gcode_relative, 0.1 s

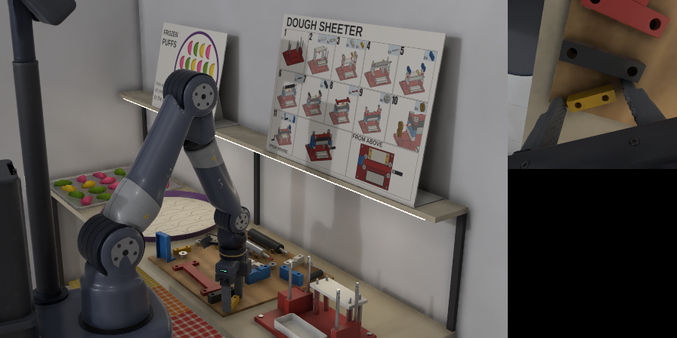R 373 86 823, 0 0 -100, 71 71 0, 67. Base. Camera -227 -1352 1669, 40 87 -31, 91 -42 0

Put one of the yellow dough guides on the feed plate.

G91 G1 X0.0 Y0.0 Z0.0 A0.2 B-0.1 C0.0 S41.9
